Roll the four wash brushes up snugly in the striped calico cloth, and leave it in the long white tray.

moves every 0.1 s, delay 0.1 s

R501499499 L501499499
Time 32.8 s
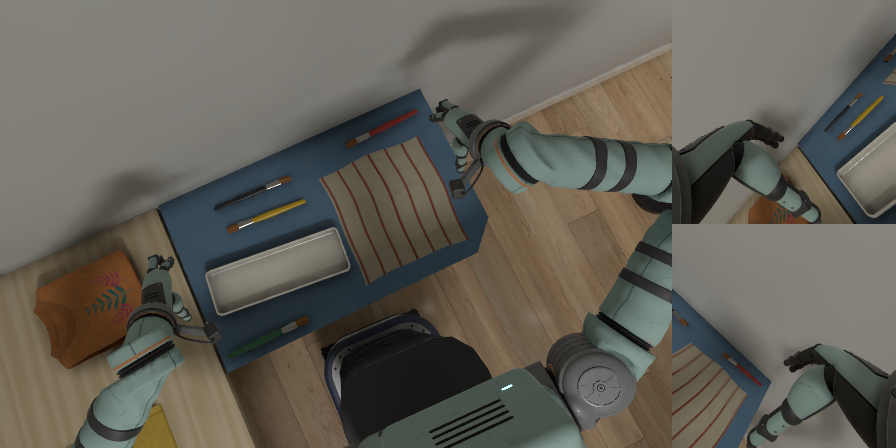C580 R546690317500600500462500593080t513490603i518589604m503590605e629659285 L433699257500600500538500407080t513510603i518411604m503410605e412677170

B497496501
B489487502
B480475503
B472465504
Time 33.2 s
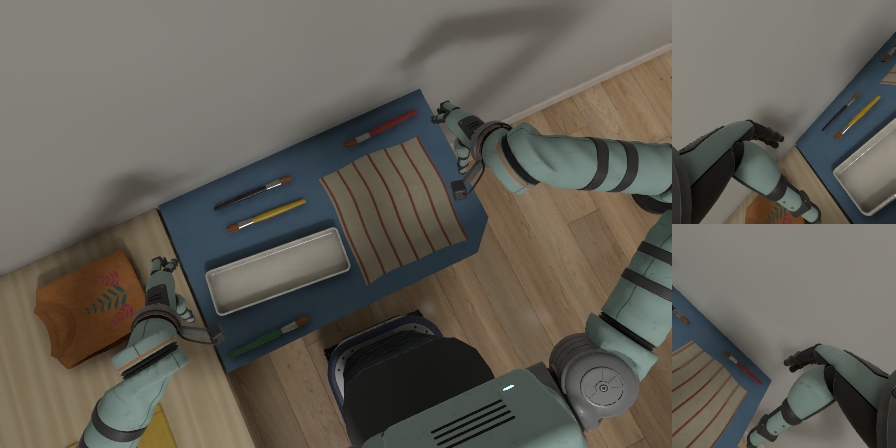C580 R550691315501600500462501592080t513490603i518589604m503590605e635659283 L437700255501600499538499408080t513510603i518411604m503410605e418676167

B468459505
R505498499 B467459506
B471464505
B479473504
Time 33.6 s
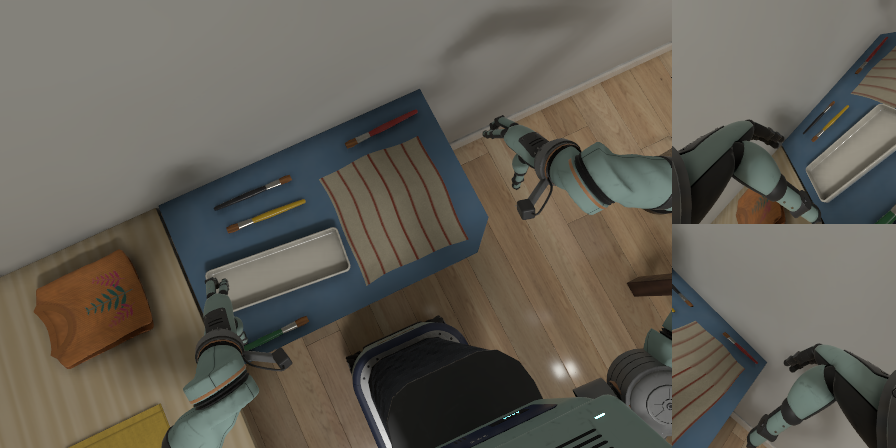C580 R573690308499600500460500592080t513490603i518589604m503590605e654659279 L461698246499600500540500408080t513510603i518411604m503410605e440677159

L493502501 B488485502
hold
hold
hold
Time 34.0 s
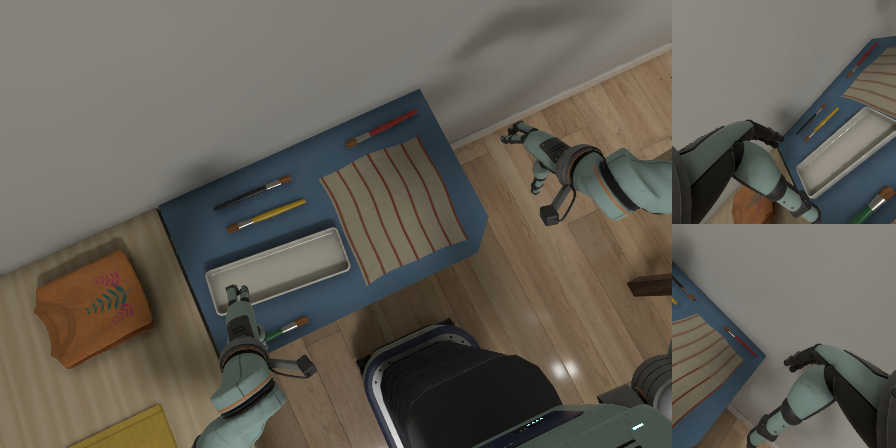C580 R575691308500600500460501592080t513490603i518589604m503590605e658659278 L463699245500600499540499408080t513510603i518411604m503410605e444677158

hold
hold
hold
hold
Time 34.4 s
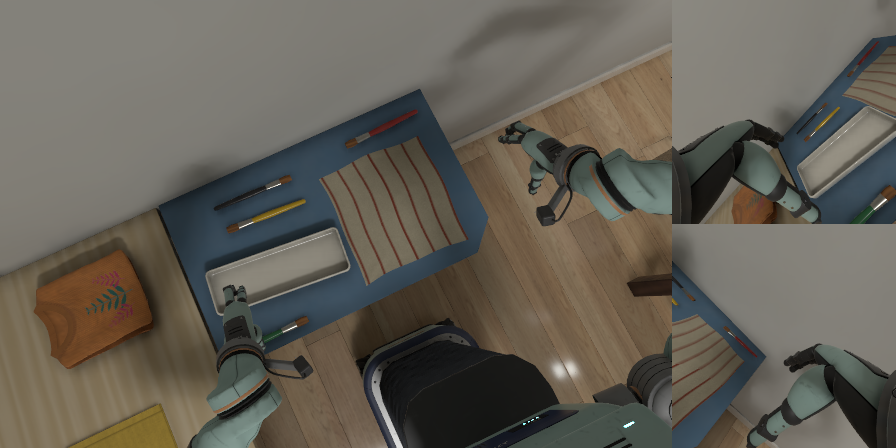C580 R576690307500600500460500592080t513490603i518589604m503590605e659659278 L464699245500600500540500408080t513510603i518411604m503410605e444677158

hold
hold
Li499500500m500506500
Li498500500m500528495
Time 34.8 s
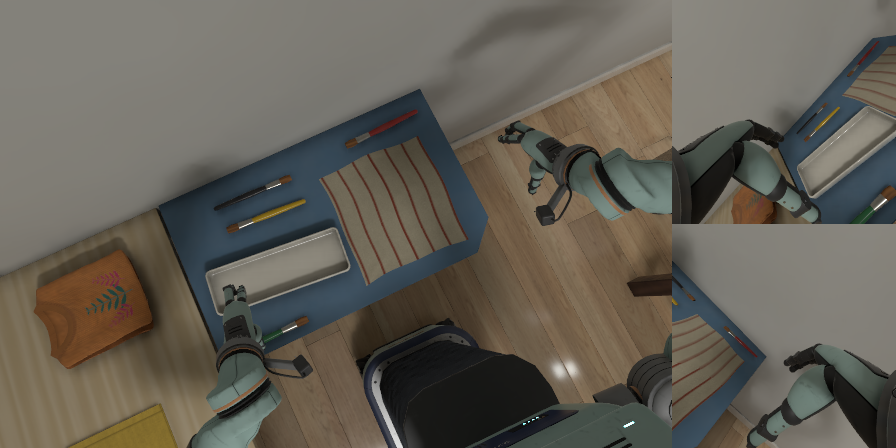C580 R575690308500600500460500592080t513490603i518589604m503590605e658659278 L463699245500600500540500408080t513510603i518411604m503412605e444677158

Li496500500m501547477
Li496500500m501542464
Lm503523467
hold
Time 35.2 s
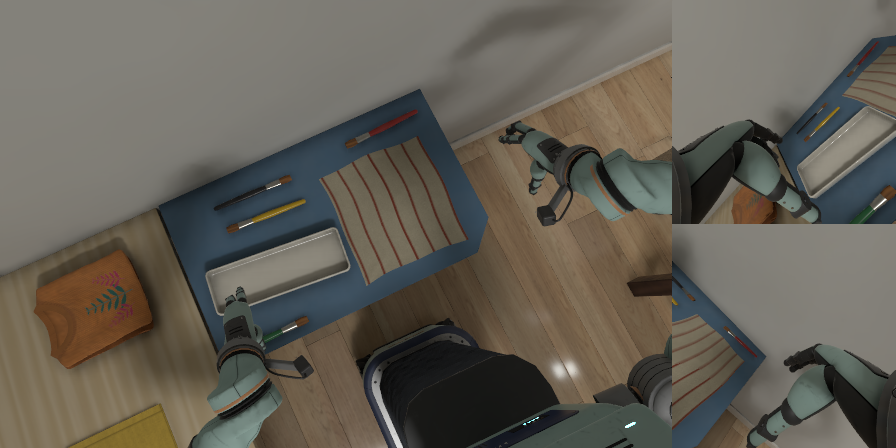C580 R575690308500600500460500592080t513490603i518589604m503590605e658659278 L464699245500600500540500408061t513510603i513412604m505462572e444677158

hold
Lm500500495
hold
Ri499500500m500494500
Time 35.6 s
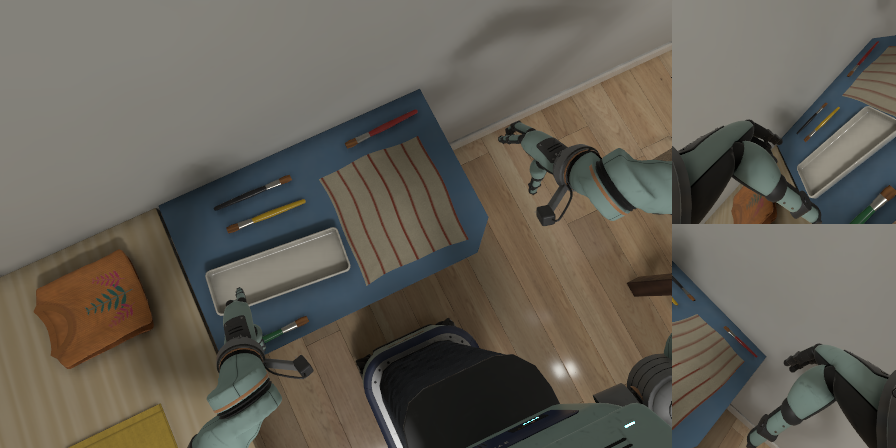C580 R575690308500600500460500592080t513490603i518589604m503590605e658659278 L464699245500600500540500408060t513511603i513412604m505463563e444677158

Ri497500500m500472495
Ri496500500m501453477
Ri496500500m502458464
Rm503477467
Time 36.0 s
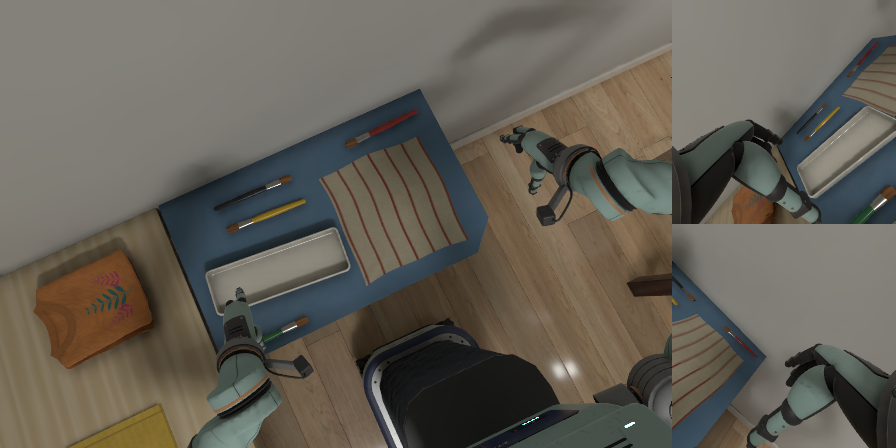C580 R575690308500600500460500592064t513490603i514589604m504544584e658659278 L464699245500600500540500408060t513511603i513412604m505463562e444677158

hold
Rm500498493
Rm500499495
hold
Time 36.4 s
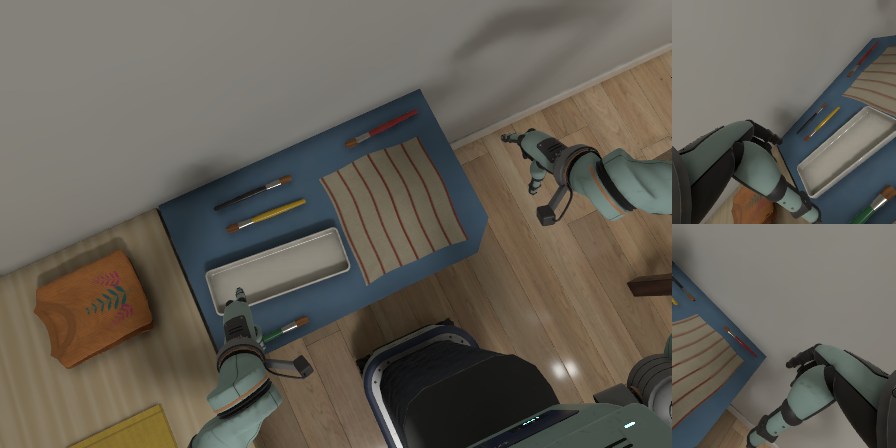C580 R575690308500600500460500592060t513489603i513589604m505536565e658659278 L464699245500600500540500408060t513511603i513412604m505463562e444677158

R500499498499500501500m500500498
R499501496496501502500
R496503493492503504500
R493505489488505507500e498502502
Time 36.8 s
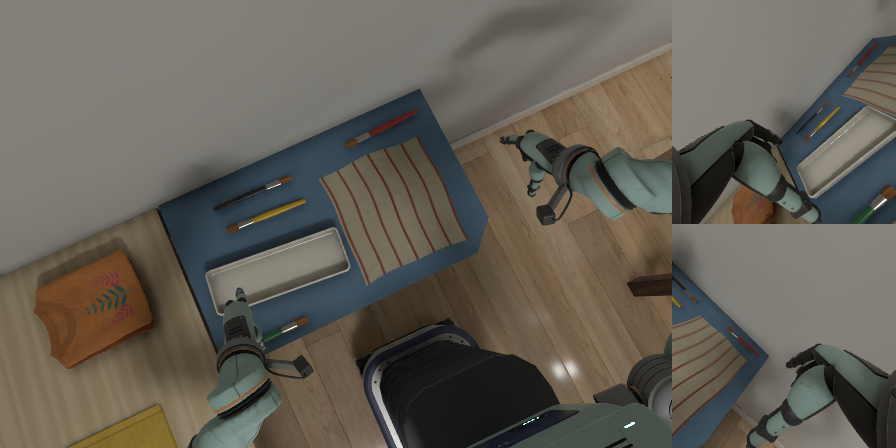C580 R574691306497600494462505592060t513489603i513589604m505536563e658660279 L464699245500600500540500408060t513511603i513412604m505463562e444677158

R490507485484507509500e497499501
R488507482480509511500e496501502
R485506479475512513500e498505503
R482503476471515514500e496503503
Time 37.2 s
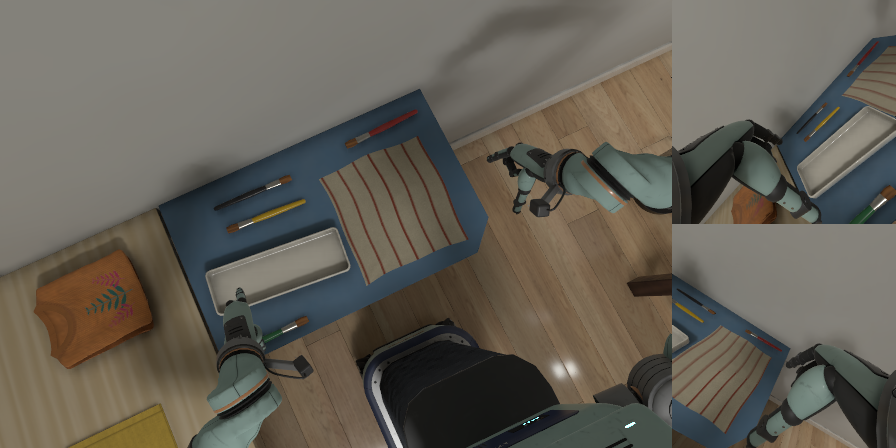C580 R568695298478592466472527592060t513489603i513589604m505536563e657661279 L464699245500600500540500408060t513511603i513412604m505463562e444677158

R480500475466518514500e496505504
R478495474461521514500e494504504
R477490476457524513500e495505504
R476483479452527512500e495508505
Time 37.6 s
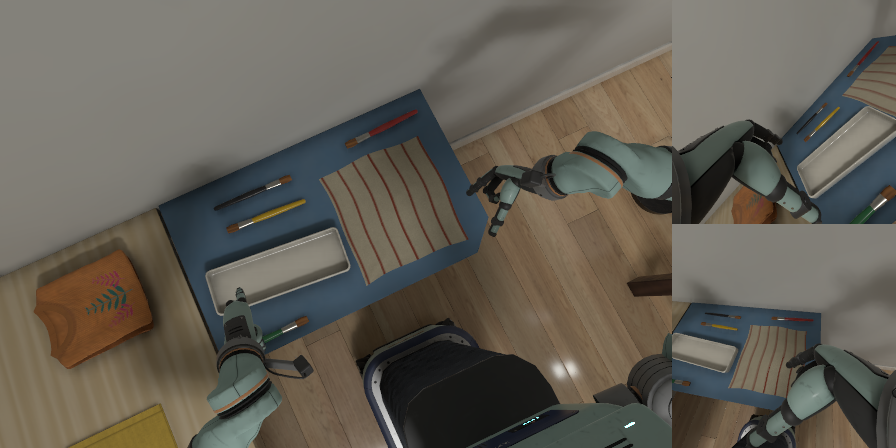C580 R557692286446554435488571569060t513489603i513589604m505536563e656662280 L464699245500600500540500408060t513511603i513412604m505463562e444677158

R475477485447529510500e495507504
R475474492443531507500e493507505
R476471502439532504500e494508505 Le499503502
R477468513435532502500e495507505
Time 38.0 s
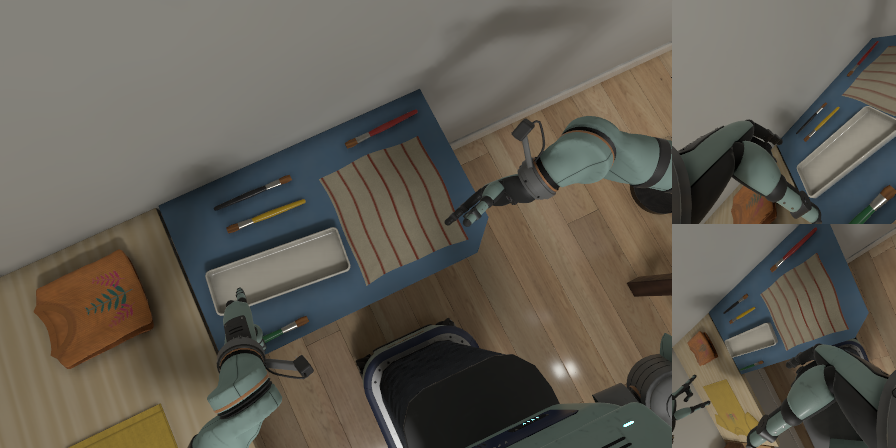C580 R544679283414494450495600495060t513489603i513589604m505536563e654664282 L464699245500600500540500408060t513511603i513412604m505463562e444677158

R479471523431532500500e493509506
R479476535428532499500e490511507
R477482550425533499500e488510507
R476493562423536499500e484511508
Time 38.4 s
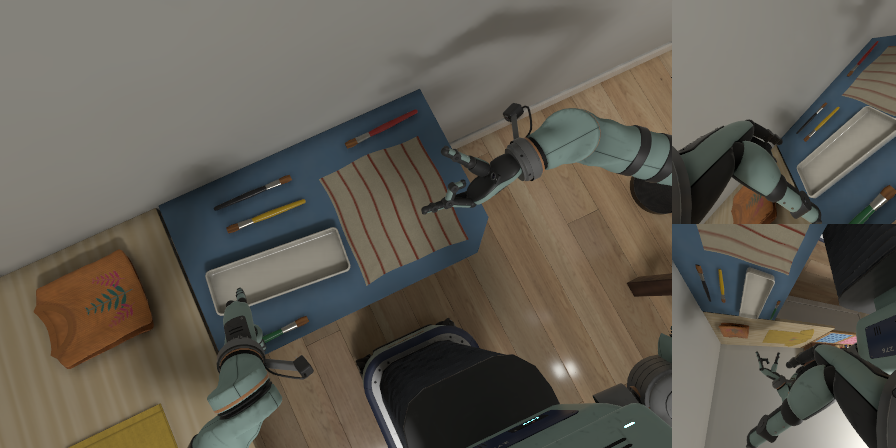C580 R533668301405476519472545415060t513489603i513589604m505536563e650668285 L464699245500600500540500408060t513511603i513412604m505463562e444677158

R478509568426538499500e479515510
R482522566433538500500
R487532558440538500500
R493539548446537500500
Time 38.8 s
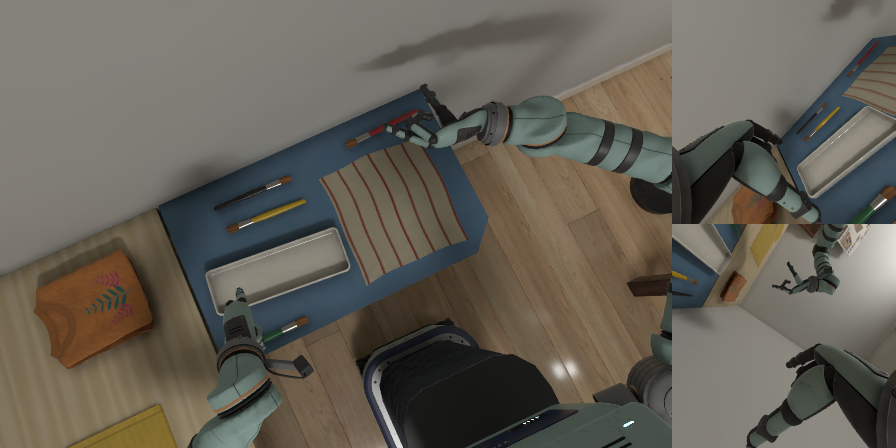C580 R526679331432527568427462443060t513489603i513589604m505536563e641673288 L464699245500600500540500408060t513511603i513412604m505463562e444677158

R498543538451535500500e476515506
R503545529455534501500e477511504
R506546521459533501500e478512503
R508545513463532500500
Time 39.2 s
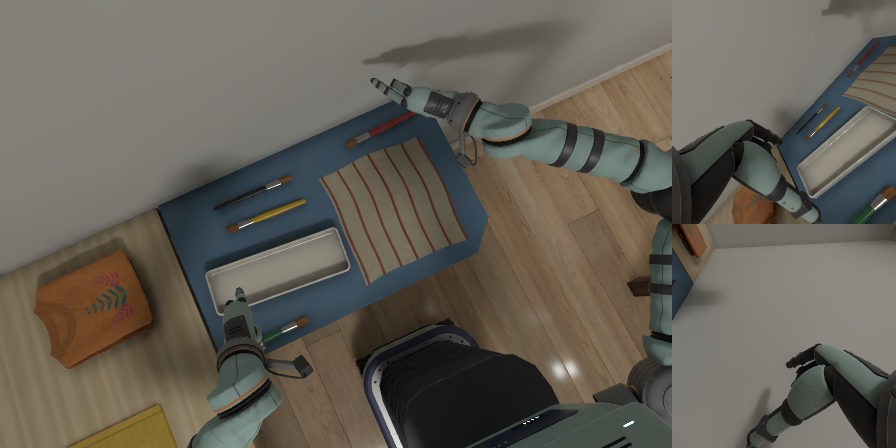C580 R527700345465573558418446518060t513489603i513589604m505536563e631678290 L464699245500600500540500408060t513511603i513412604m505463562e444677158

R510543505467530499500
R511538500472527498500
R511532497477525498500
R510526494481521498500
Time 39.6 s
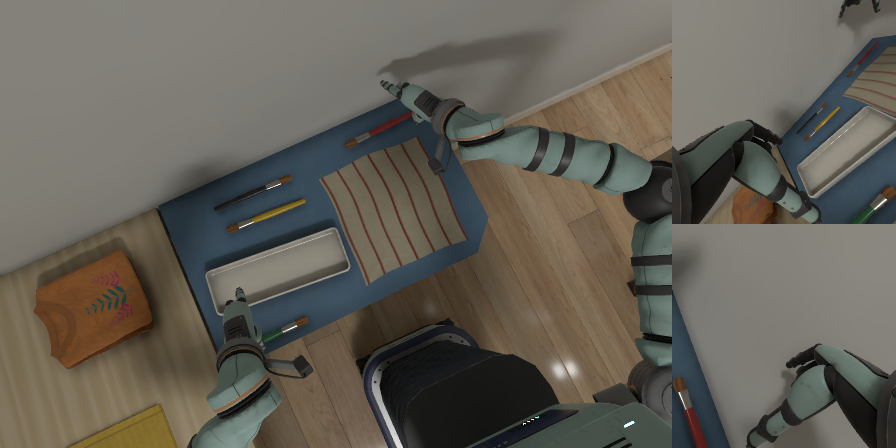C580 R532719345485594531436467570060t513489603i513589604m505536563e624682291 L463699245500600500540500408060t513511603i513412604m505463562e444677158

R509522493485518497500
R508517493488514497500
R506512494492511498500e490507500
R504507496495507498500
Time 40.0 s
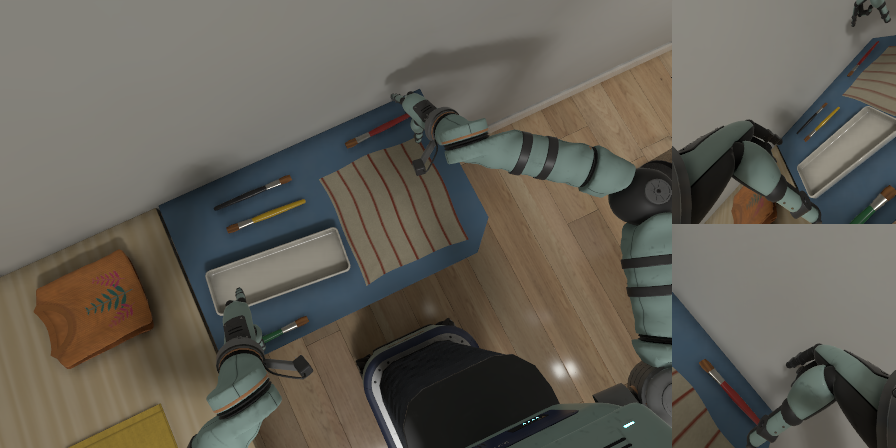C580 R535727342493599515453484587060t513489603i513589604m505536563e620684291 L463699245500600500540500408060t513511603i513412604m505463562e444677158

R503503498497503499500
R502499499
hold
hold
hold
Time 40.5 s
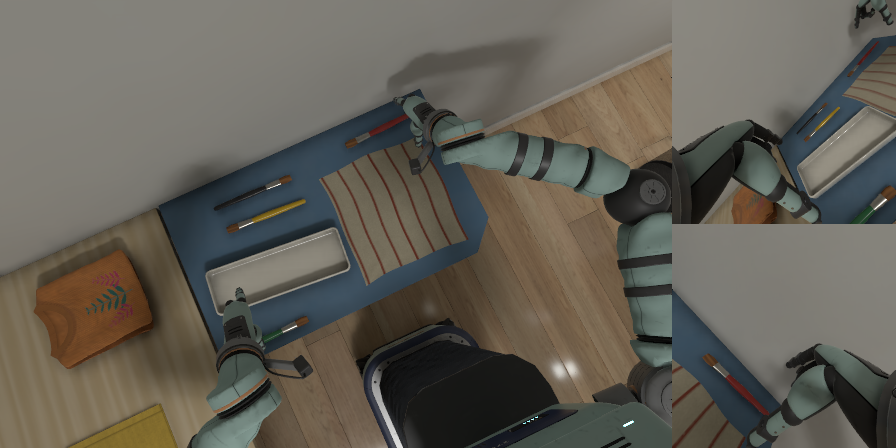C580 R535728342495599512455487589060t513489603i513589604m505536563e620685291 L463699245500600500540500408060t513511603i513412604m505463562e444677158

hold
hold
R502497498
R503497498
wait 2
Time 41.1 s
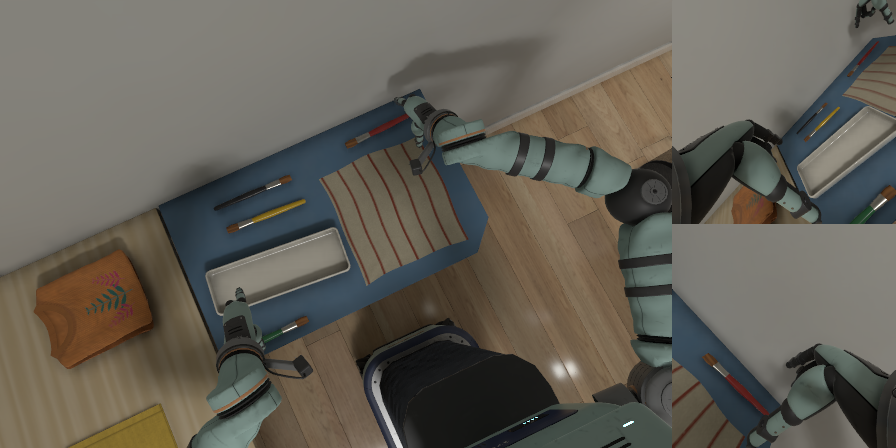C580 R536728341495599512455486588060t513489603i513589604m505536563e620684291 L464699245500600500540500408060t513511603i513412604m505463562e444677158

R496509503501500501500t500501500i500496501 L501512496t500499500i500501500
R490521507502500501500t500506501i500490498 L501527492501500501500t500494501i500507500
R486531510502500501500t500509499i500485490 L500540489502499501500t500491499i500512493
R485537512503499501500t500512495i500486487 L500547487502499501500t500488494i500511490
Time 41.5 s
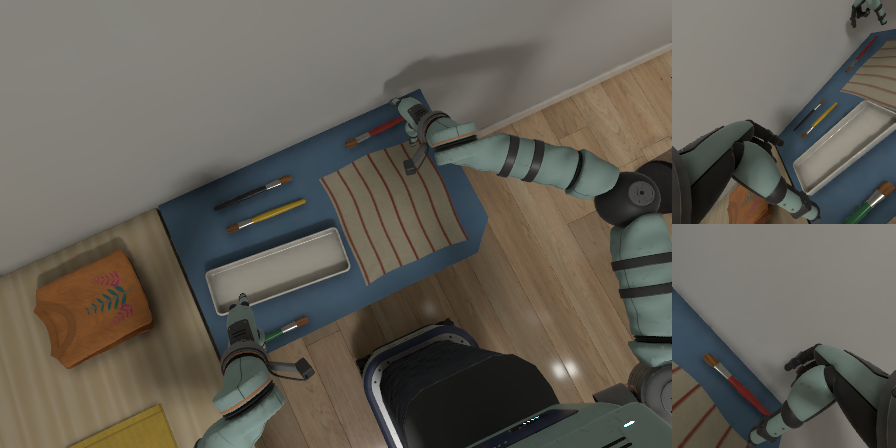C580 R532737344494599514456485588049t513495604i513577602m505536563e615690290 L463710242499600501541501409050t513505604i513422604m505463562e445677151

R487537511t500513488i500490490 L501550486502499501500t500487488i500510487e501518482
R491532508501500501500t500511488i501490496 L500551486t500489488i500510492e499531485
R494523505t500510492i500497499 L500551486501499501500t500489492i500510496
R497515502t501510496i501496499 L501550487502499501500t500494498i500498500
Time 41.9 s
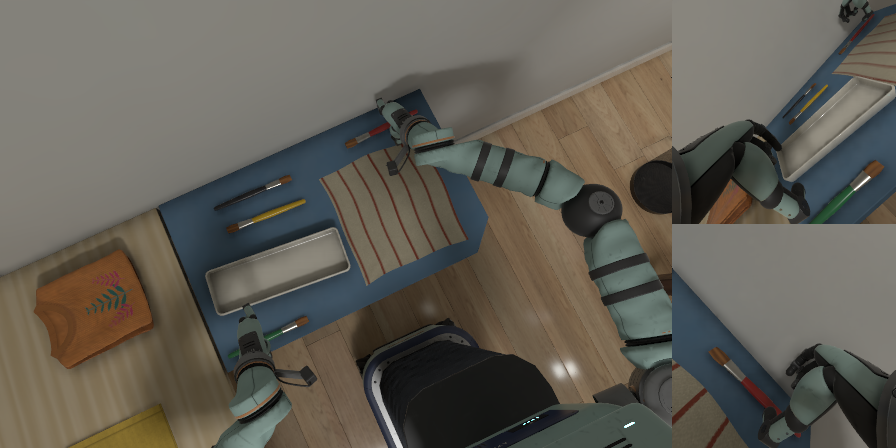C580 R527751348493599515455483588027t513510592i513564592m505536563e606699287 L463733237498600504542504409027t513489592i513435592m505463562e446688144

R499506501t500499500 L501545489t500496499i501504499m500500499
R500502500t500501499i501493498m500500498 L501539491i500503499m500501500
Rt500503499i500498500m500501500 L501529494t500497499
L501518497t500500499i500501500
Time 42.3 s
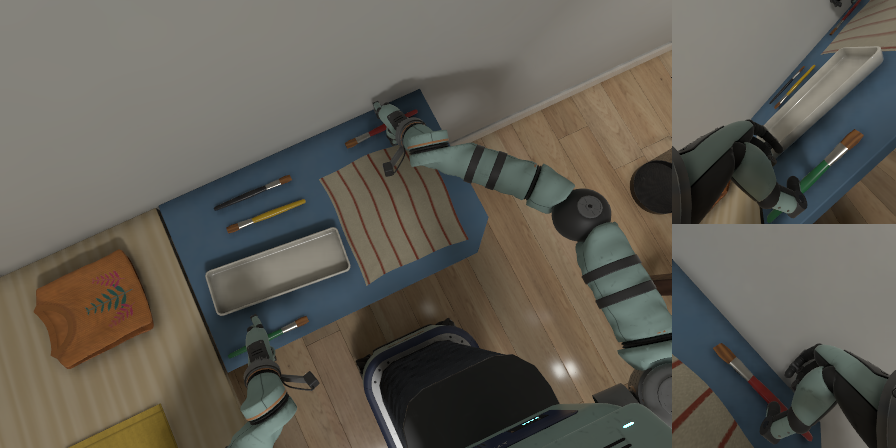C580 R526753349493598516455483588021t513514591i514560590m505537562e605700287 L463751234498600505542505410021t513485591i514438591m505464562e448702140

R502498499t500501500i500500501m500500501 L500508498t500499499i500502499m500500499
Rt500502499i500497499m500500498 L500502499i500501500m500499500
Rt500499500i500501500m500499500 Lt500501500
Rt500501500 Lt500498500i500503500m500500499
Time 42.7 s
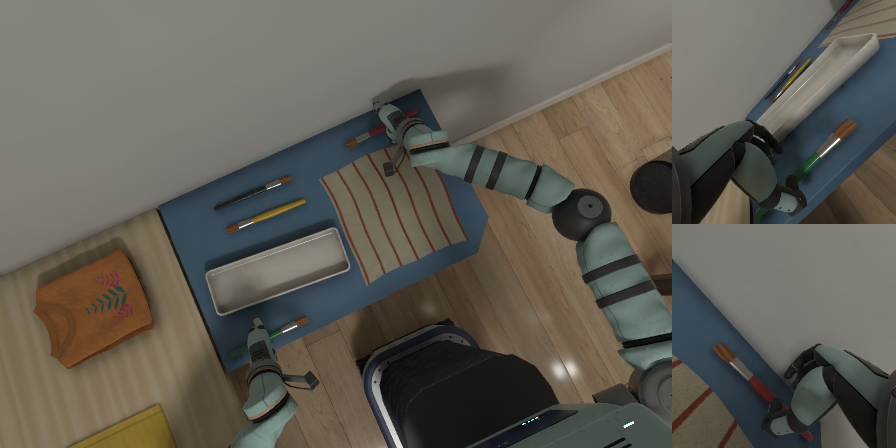C580 R526753349493598516455483588018t513517590i514559591m505537561e605700287 L463754233498600505542505410020t513484590i514439591m505463562e449704139

Rm500500501 Lt500500501i500500501m500500501
Lt500497500i500502500m500500499
Lt501499500i500498500m500500501
hold
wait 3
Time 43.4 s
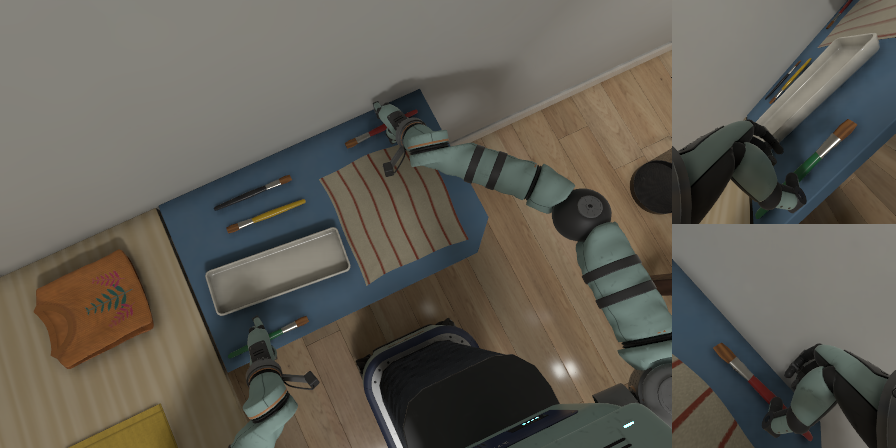C580 R526753349493598516455483588018t513518590i514561591m505537562e605700287 L463754233498600505542505410018t514482590i514439591m505463563e449704140

L502497498
hold
L502497499
hold
hold
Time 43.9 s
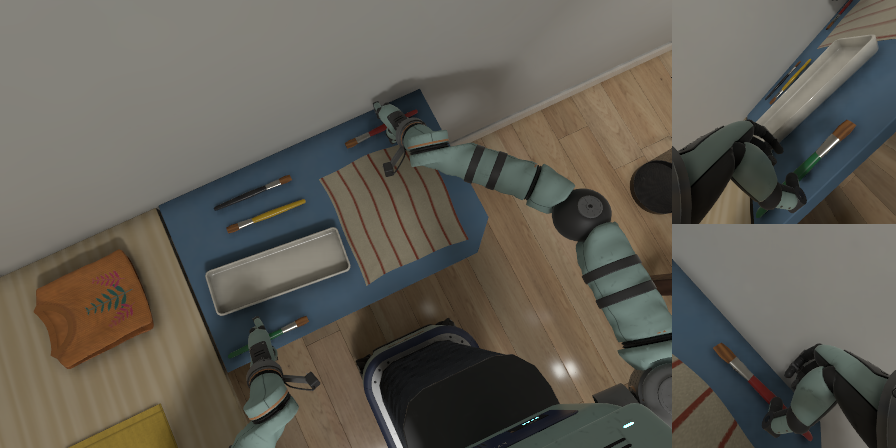C580 R526753349493598516455483588018t513518590i514561591m505537562e605700287 L463753233498600505542505410018t514482590i514439591m505463563e449703139

R501508500t500501500i500499500 L501509500t500499500i500501500
R500518501500499500500t500502500i500498500 L500519500t500498500i500502500m500500499
R501520501t500501500i500499500 L500520500t500499500i500501500m501500500
R501515499t500502500i500498500 L501516499t500498500i500502500m500500499
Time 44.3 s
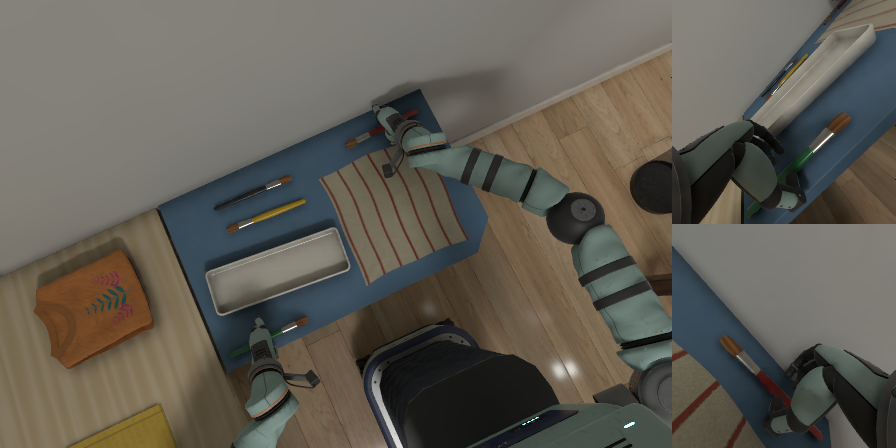C580 R526760350493599516454483587017t513519590i514560591m505537562e603703285 L463760233498600505542505410017t514481590i514440591m505463562e450709139

R502508499t501500500i500500501 L501508499t500500501i500500501m500500501
Rt501499501 Lm499500500
Ri500501500 Lt500502501i500499500
hold
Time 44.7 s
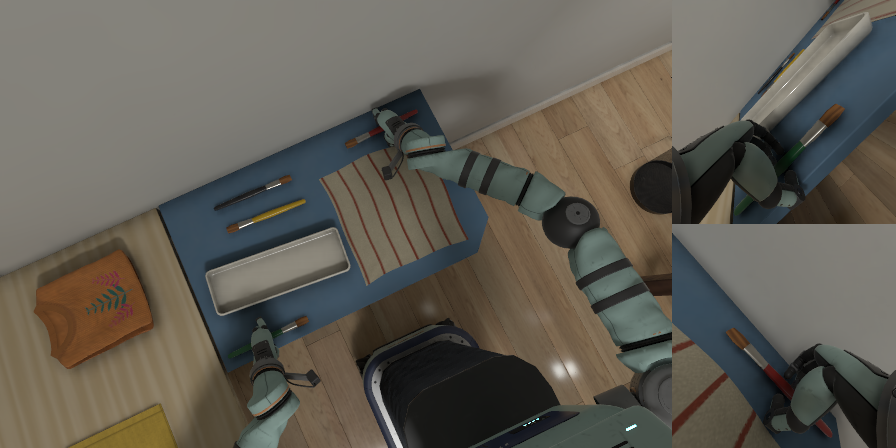C580 R526761349493599516454483587015t514521589i514560592m505537562e602705285 L463762233498600505542505410015t514480590i514440592m505463562e451711139

Rt501497502 Lm501500500
Lt500502501
Rt501500502i500497500 Lt500499501i500503500
Rt501503502i501495500 Lt500496501i500505500
hold
Rt501503501i501495500 Li501505500
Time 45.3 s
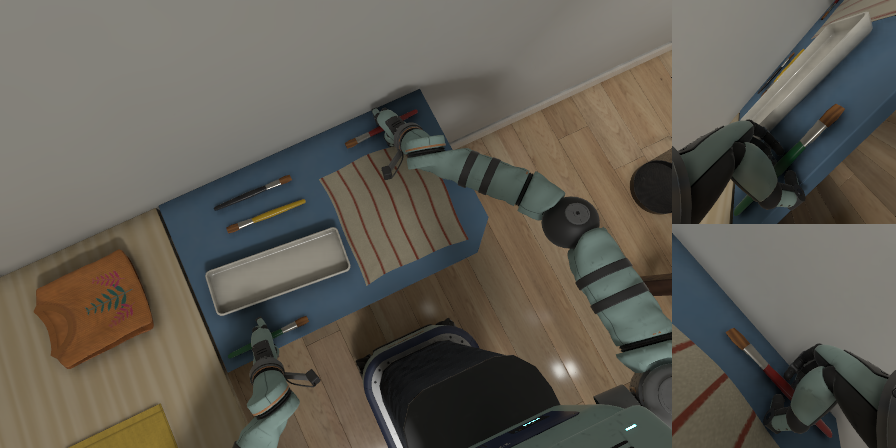C580 R526761349493599515454483587012t514521590i514557591m505537562e602705285 L463762233498600505542505410013t514479590i514443591m506463562e450711139

Ri500495500 Lt501498500i501505500
Rt501502501i500495500 Lt501498500i501505500
R501502500t501502501i501495500 Lt500498500i500505500
R501502500t501503501i501495500 Lt500497501i500505500
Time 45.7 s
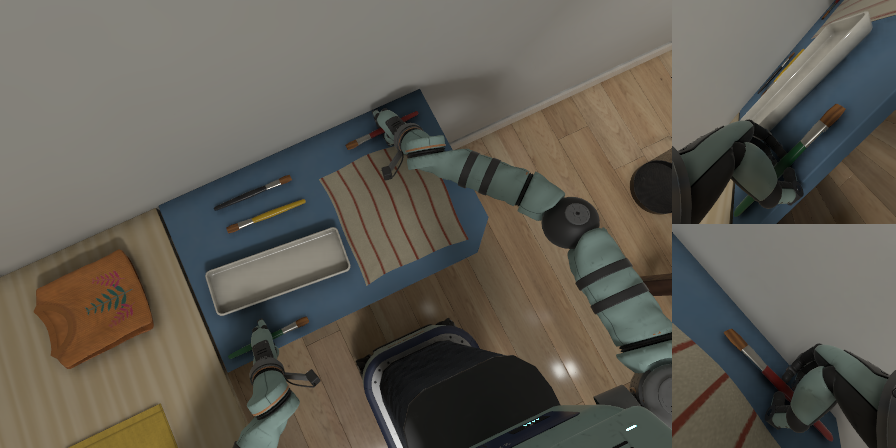C580 R526762349493599515454483587007t514525589i515551592m505537562e602705285 L463762233498600505542505410007t514476590i515449591m506463562e450711139

Ri501495500 Lt500497501i500505500
Rt501499501i500499499 Lt501500500i500501499
Rt500501500i500497498m500500499 Lt501498499i501502498m500500498
Rt501503499i501495497m500500497 Lt501495498i501504497m500500497
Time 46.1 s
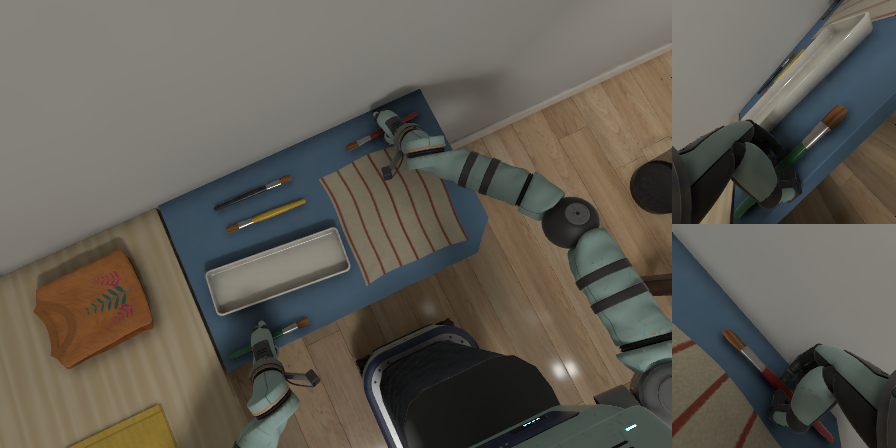C580 R526762349493599516454483587004t514526589i516549592m505537562e602705285 L463762233498600505542505410005t514475590i515451592m506463562e450711139

Rt501504499i501495497
Rt501505499i501494497m500500497 Lt501495498i501506498m500500497
Rm500500497
Lt501495499m500500497
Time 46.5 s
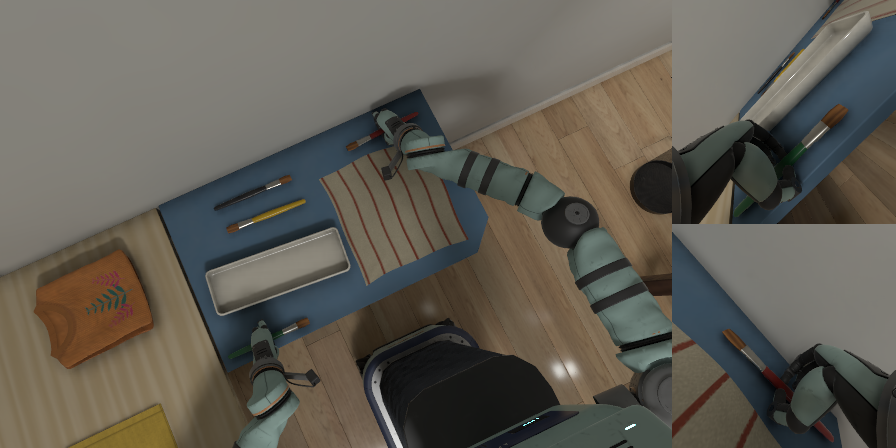C580 R526762349493599516454483587003t514527589i516548591m505537559e602705285 L463762233498600505542505410003t515474589i516452591m506463559e451711139

Rm500500497
R501499500 L501498500m500500497
R501492500 L501491500
R502482499m500500498 L501481501
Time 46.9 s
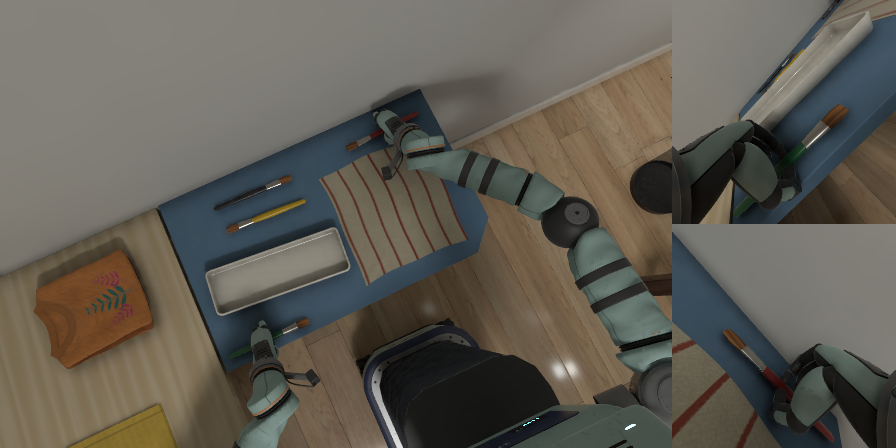C580 R526762349493599515454483587003t514527589i516548591m505537556e602704285 L463762233498600505542505410003t515474590i516452591m506463555e450710139

R503470493e510483507 L504470504t500493497i500506497m500499498
R504465485 L507465509
R505474471498501499500m500501498 L512474523
R506489458496502499500 L517488537
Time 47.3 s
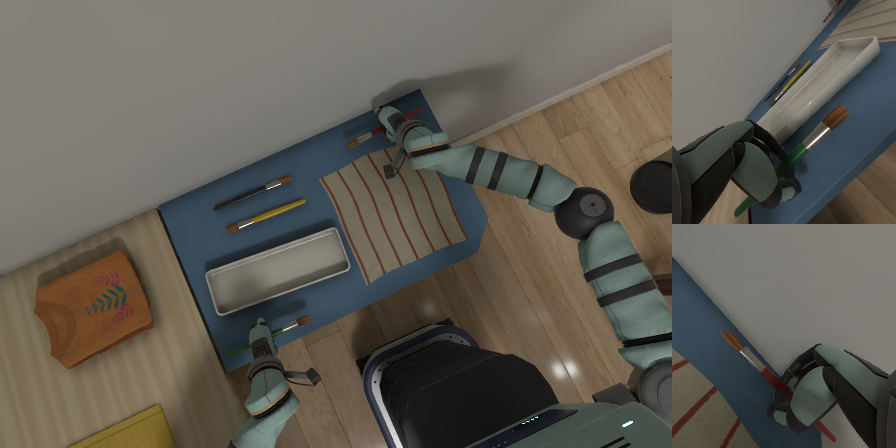C580 R526750345493598516455483587003t514527589i516548592m505537554e609697288 L464750237497600505542506410003t514474590i515453591m506462553e447705146

R507497452496503498500 L519495545
R507499450496502498500e511495503 L521496546
R507499450495502498500 L521496544
R507500450495502498500 L521496544501499500500
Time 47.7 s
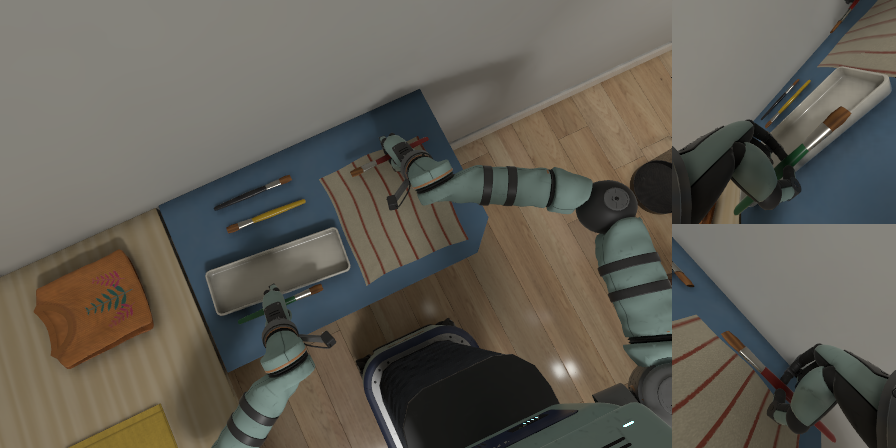C580 R529749325495599511457488590003t514527589i516548592m505538552e615695290 L473748256498600504542505410003t514474590i515453591m506462553e448717171

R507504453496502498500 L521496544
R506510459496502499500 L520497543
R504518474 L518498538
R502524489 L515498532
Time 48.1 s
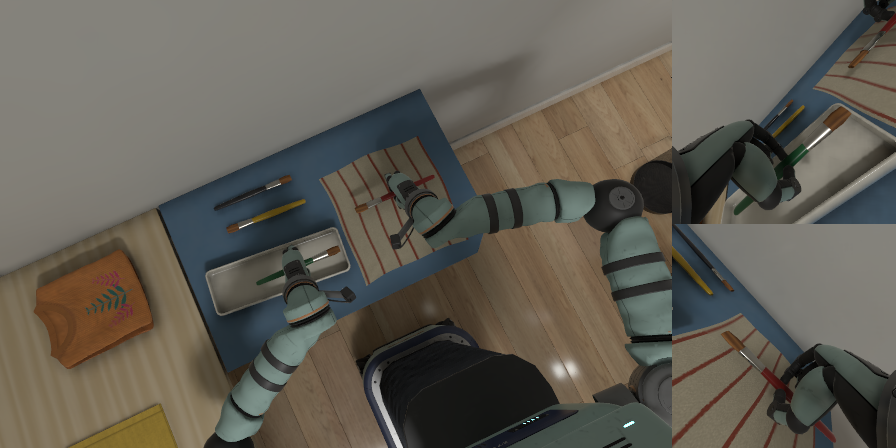C580 R531752306497600506460493591003t514527589i516548592m505538552e616698289 L481748275498600504543505410003t514474590i515453591m506462553e455722192

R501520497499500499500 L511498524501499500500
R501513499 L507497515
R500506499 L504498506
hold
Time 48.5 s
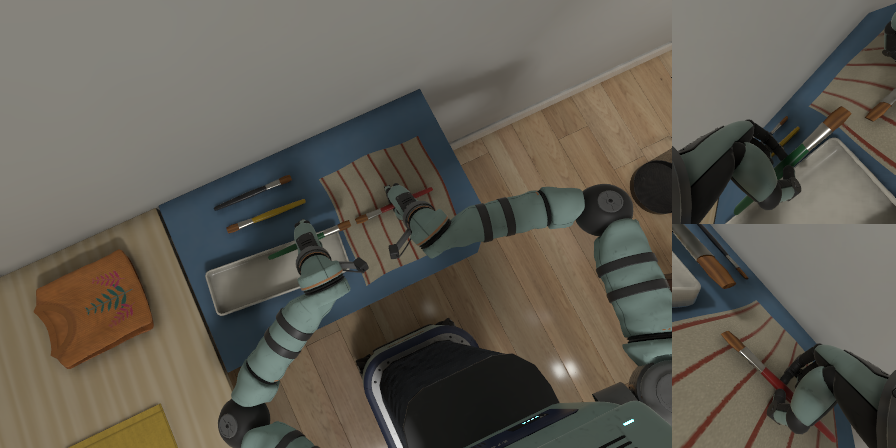C580 R531760305498600505460495591002t515528589i516547591m505538552e615702289 L485747285498600505544505410003t514474590i515453591m506462553e459723199

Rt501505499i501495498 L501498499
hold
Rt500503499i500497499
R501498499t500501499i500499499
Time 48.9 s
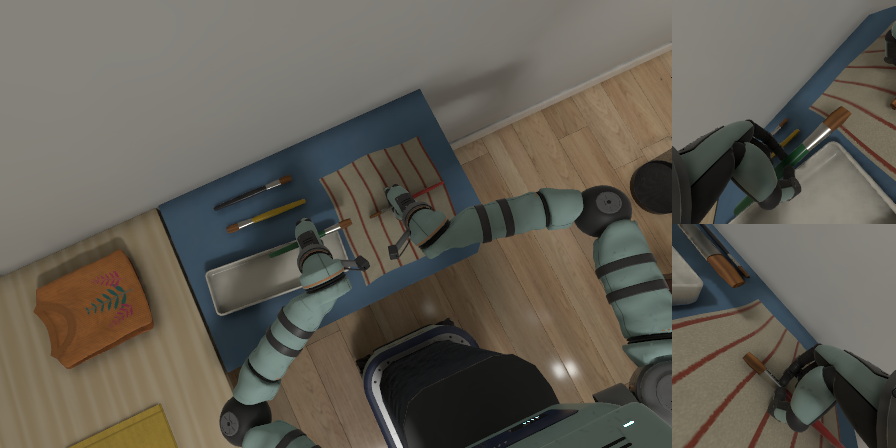C580 R531760305498600505460495591000t515529589i516545590m505538552e615702289 L486747285498600505544506410003t514474590i515453591m506462553e459723199

R501497499t500499500i500501500
R501495500t500498500i500502500e499495501
R501492500t500497500i500503500
R501485499t500496500i500505500m500500501
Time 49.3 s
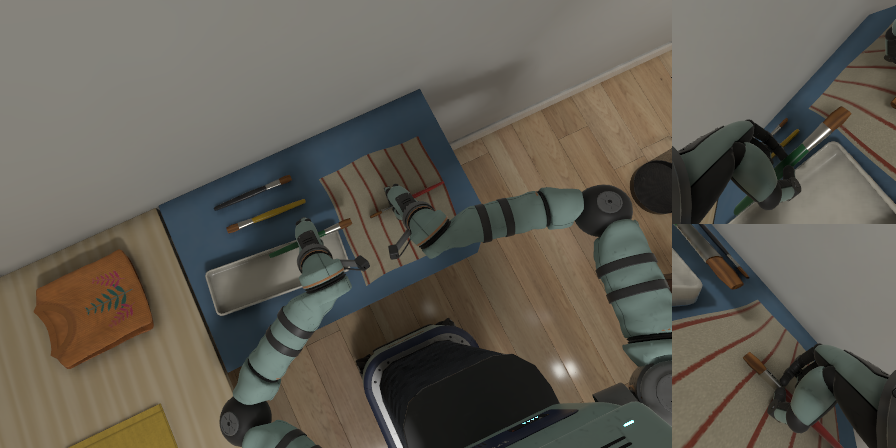C580 R531759305498600505460495591001t515528589i516546590m505538552e615700289 L486747285498600505544505410003t514474590i515453591m506462553e459723199

R503479498t499491501i498511500m500499505
R514476497t499493502i498510501m500498506
R527475496t499496501m500499506 L503499500
R540483494t500499500i499503501m500500505 L514499503
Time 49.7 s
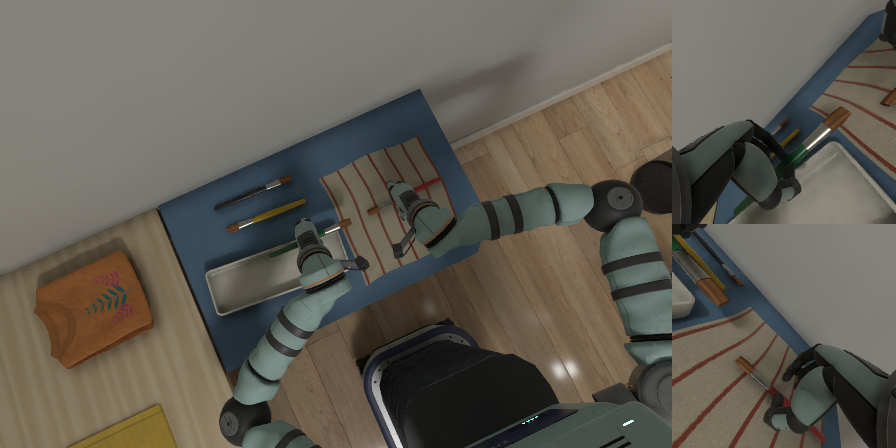C580 R535751304498600505460495591014t514520590i514557591m505536557e621695290 L486747285498600505544506410003t514474590i515453591m506462553e459723200

R549492493500500500500 L526499506
R553495493i500501500m500500502 L539499509t501493497i501505498
R553496493 L547500512
R552496492m500500501e548488490 L550500513
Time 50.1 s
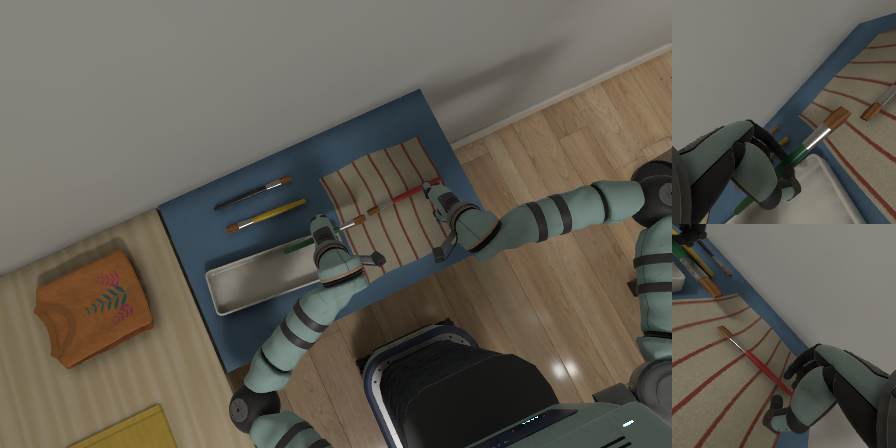C580 R556747302497600505460494591015t514520590i514559591m505536561e642691289 L498748288498600505544506410003t514473590i515453591m506462553e467726209

R551496492e547486486 L550500512
R547496493 L550499511
R540497493 L549500511
R530498495 L546505511
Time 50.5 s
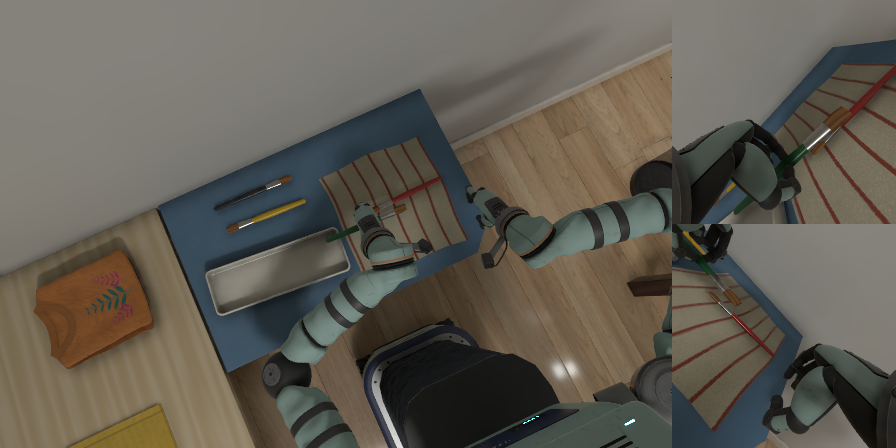C580 R577746299497600505460494591015t514520590i514559591m505536562e662686282 L520748294497600505544505410003t514473590i516452592m506462553e483727221

R519498497 L540510510
R509498498 L524518506
L509523501
L501520499
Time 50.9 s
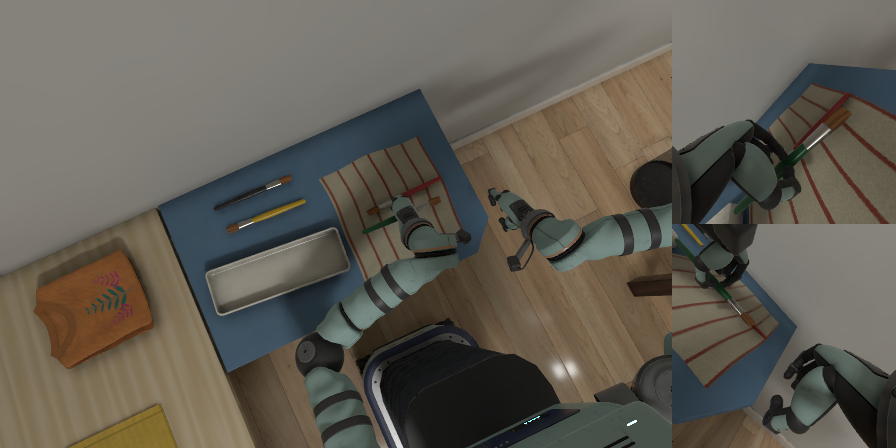C580 R584746298497600505460494591015t514520590i514559591m505536562e667684279 L535755298497600505544505410003t514473590i516452592m506462553e492730225

L499513498
L499506498
hold
hold
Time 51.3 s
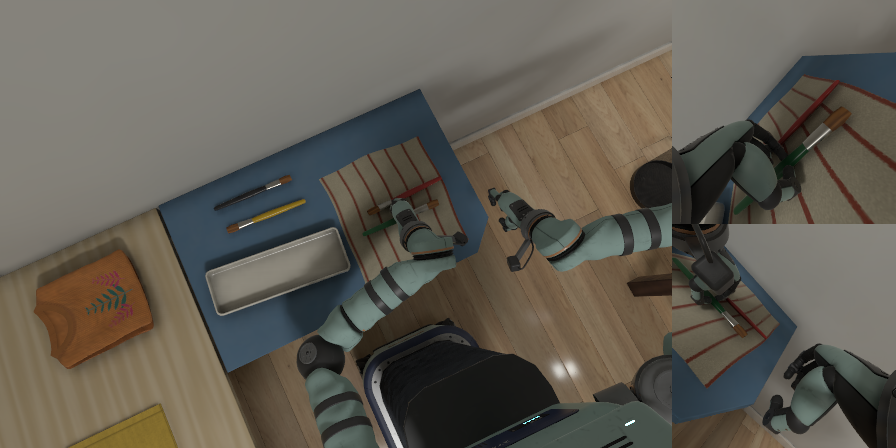C580 R584746298498600505460495591015t514520590i514559591m505536562e667684279 L535761298497600505544506410003t514473590i516452592m506462553e492731224

hold
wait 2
R499498498
R498498498 L498498498
hold
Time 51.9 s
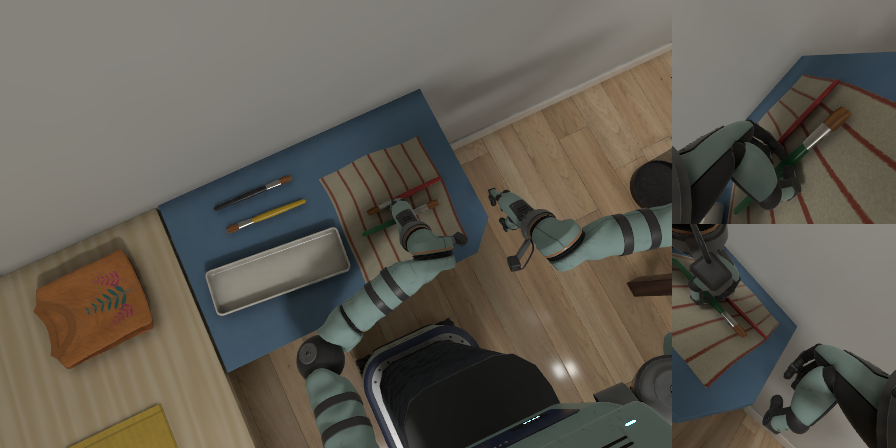C580 R584746298498600505460495591015t514520590i514559591m505536562e667684279 L535761298497600505544506410003t514473590i516452592m506462553e491731224

hold
hold
L500498499t501496498i501503499
L500496499t500501500i500501500
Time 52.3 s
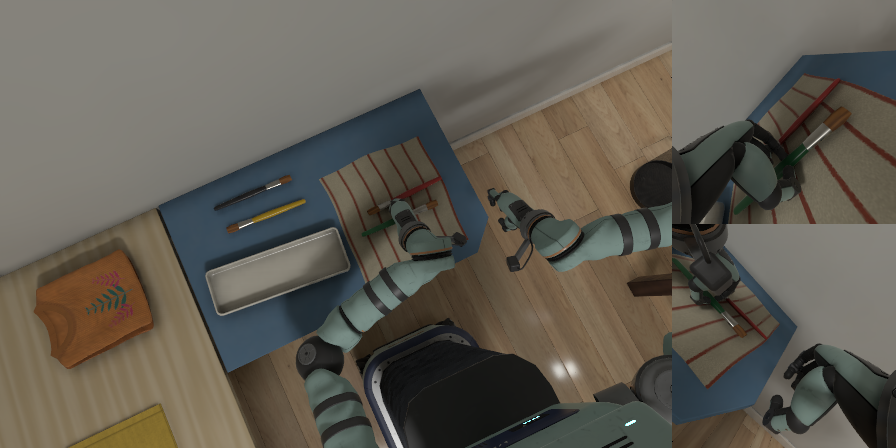C580 R583746298498600505460495591015t514520590i514559591m505536562e666684279 L534760298497600505544506410003t514473590i516452592m506462553e491731224

L500494499i500499500e498495503
L500492498t500502500i500498500
L499486499t500502500i500497500
L497480499t500504500i499494500m500500501
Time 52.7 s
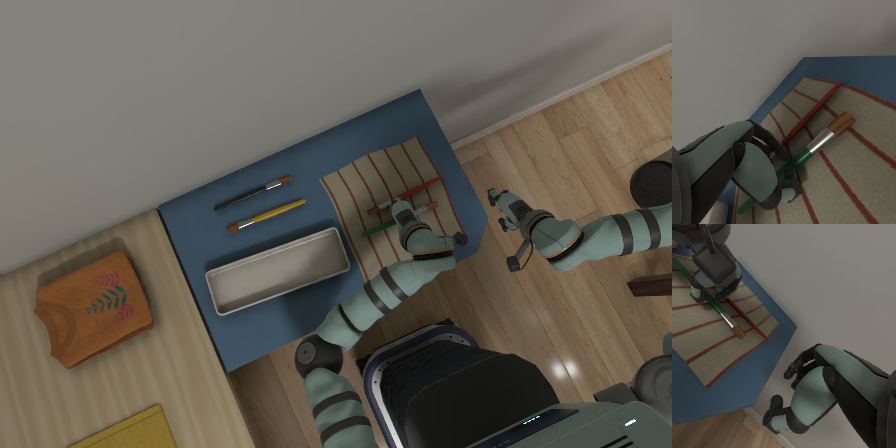C580 R583746298498600505460495591015t514520590i514559591m505536562e666684279 L534757298498600505544506410007t514476590i516450592m506462553e491730225

L488477501t499508500i498489499m500501504
L476477503501501500500m500502506
L463484505t499503500i499494500m500501506
L454493506501501501500m499500505
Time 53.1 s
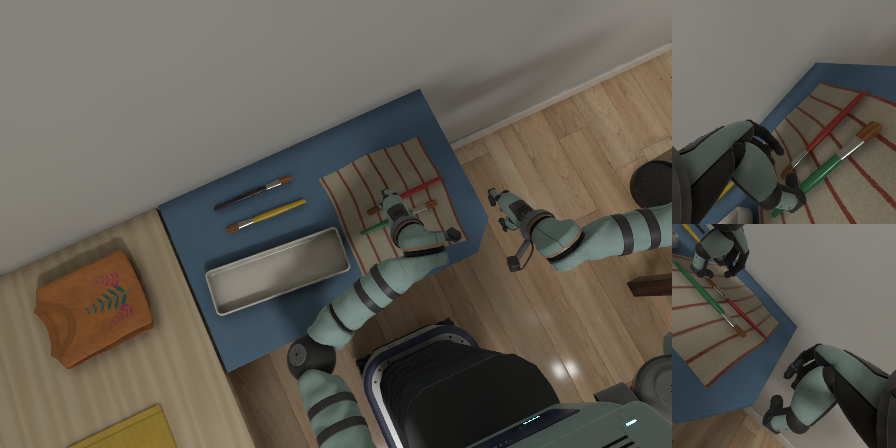C580 R584746298498600505460495591015t514520590i514559591m505536562e666684279 L525749299498600506543506410018t514483590i514440591m506464559e485726224

L451498506502501501500
L450498507502501501500m500500502e473490485
L451499507502501501500e475489486
L451498507502501501500e478490486
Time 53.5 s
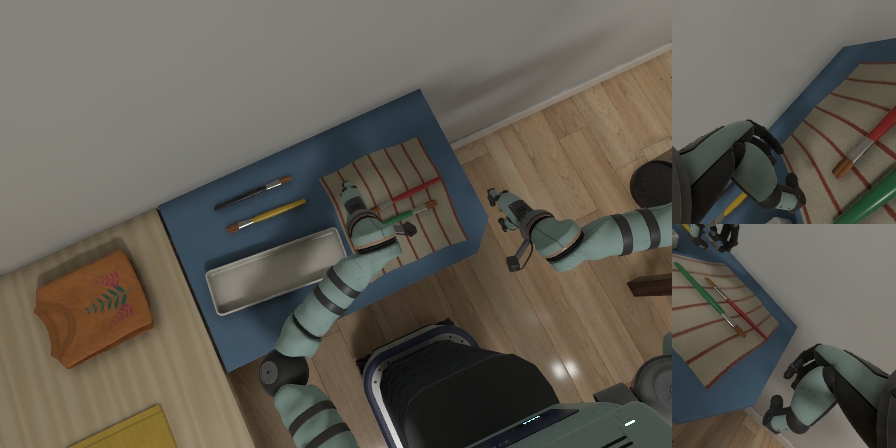C580 R583746298498600505460495591015t514520590i514559591m505536562e667684279 L503749303496600508541509409018t513482590i514439592m505464562e473722217

L450499507502501501500e481492487
L451498507503501501500e484491488
L451498507
L451498507502501501500
